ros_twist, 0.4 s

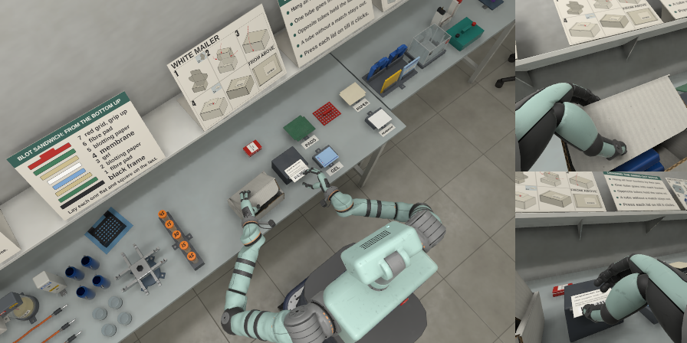R 483 -165 918, 72 49 -49, 68 -65 34, 30, tips 12 18 104, 17 60 106, 3 61 106. L 535 67 946, 36 -57 -74, -91 -3 -42, 55, tips 14 -5 105, 18 -73 105, 3 -73 105. Base. Camera 36 351 2524, 34 -22 -92, -61 -79 -4

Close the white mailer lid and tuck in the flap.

right_twist: {linear: {x: -0.002, y: -0.127, z: -0.002}, angular: {x: -0.88, y: -0.16, z: 0.65}}
right_gripper: {position: 0.031}
right_thumb: {thumb_x: 0.000, thumb_y: 0.000, thumb_z: 0.000}
right_index: {index_x: 0.000, index_y: 0.000, index_z: 0.000}
right_middle: {middle_x: 0.000, middle_y: 0.000, middle_z: 0.000}
left_twist: {linear: {x: -0.015, y: 0.006, z: -0.047}, angular: {x: 0.01, y: -0.55, z: 0.01}}
left_gripper: {position: 0.054}
left_thumb: {thumb_x: -0.003, thumb_y: -0.002, thumb_z: 0.001}
left_index: {index_x: 0.000, index_y: 0.000, index_z: 0.000}
left_middle: {middle_x: 0.000, middle_y: 0.000, middle_z: 0.000}
cmd_vel: {linear: {x: 0.000, y: 0.000}, angular: {z: 0.000}}
